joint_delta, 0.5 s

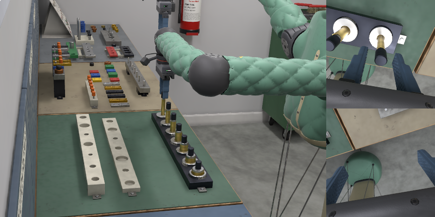R joints -19 124 27 117 -59 79 -142, 623 -401 305, 0 0 -100, 0 -100 0, 110. L joints 96 18 -93 107 -85 87 -86, 648 -126 120, 0 0 -100, 9 -100 0, 40. Torso joints 599. Base. Camera 922 1613 737, -15 -92 -36, -99 14 5

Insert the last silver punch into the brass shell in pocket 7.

L540515529497548531485500 B500500500
